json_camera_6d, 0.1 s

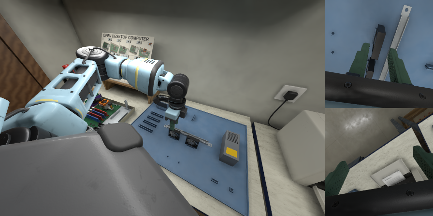R 402 233 -101, 0 75 66, -66 -50 57, 110. L 56 80 519, -1 75 66, 47 -58 67, 32. Base. Head 49 41. Camera 508, 0 -75 -66
{"right": {"position": [0.402, 0.233, -0.101], "rotation": [-0.752, 0.437, -0.494, -0.659, -0.496, 0.565], "gripper": 0.110}, "left": {"position": [0.056, 0.080, 0.519], "rotation": [-0.884, -0.311, 0.349, 0.467, -0.580, 0.667], "gripper": 0.032}, "base": [0.000, 0.000, 0.000], "head": [0.851, 0.721]}

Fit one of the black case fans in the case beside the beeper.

{"right": {"position": [0.401, 0.232, -0.101], "rotation": [-0.752, 0.437, -0.493, -0.659, -0.497, 0.565], "gripper": 0.110}, "left": {"position": [0.064, 0.086, 0.519], "rotation": [-0.873, -0.320, 0.368, 0.488, -0.575, 0.656], "gripper": 0.032}, "base": [0.000, 0.000, 0.000], "head": [0.850, 0.721]}
